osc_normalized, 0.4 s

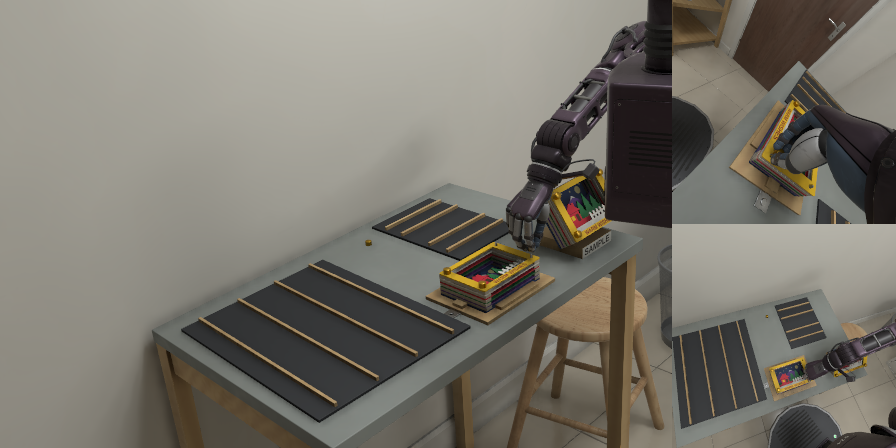R 299 -132 81, 0 0 -100, 29 96 1, 5, tips 12 29 105, 18 46 105, 3 49 106, -10 41 102, -23 42 92. Base. Camera -205 1254 834, 51 -75 -42, -85 -51 -11

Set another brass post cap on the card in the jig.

[0.002, 0.001, -0.014, -0.011, 0.013, 0.002, 1.00, 0.000, -0.013, 0.000, 0.000, 0.006, 0.000, 0.000, 0.000, 0.000, 0.000, 0.000, 0.000, 0.000, 0.000, 0.000, 0.000, 0.000, 0.000]
